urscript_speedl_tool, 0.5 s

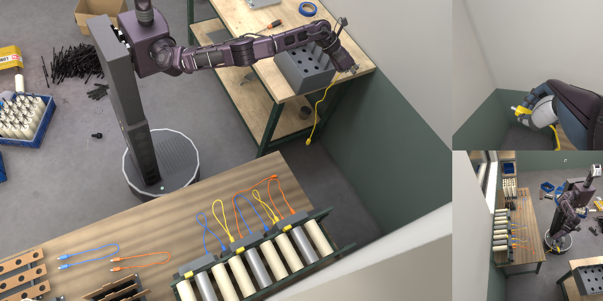R 533 861 852, 66 71 25, 35 0 -94, 10, tips 13 28 105, 19 50 105, 5 50 105, -9 36 47, -18 35 43. Base. Camera 2232, 7 87 49, 100 -8 0

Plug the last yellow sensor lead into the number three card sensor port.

speedl(in_tool([0.000, 0.000, 0.000, 0.00, 0.00, 0.00]), a=5)
rq_move(255)
set_thumb([-0.003, 0.000, 0.000])
set_index([0.000, 0.000, 0.000])
set_middle([0.000, 0.000, 0.000])
set_ring([0.000, 0.000, 0.000])
set_little([0.000, 0.000, 0.000])
set_base([0.000, 0.000, 0.000])
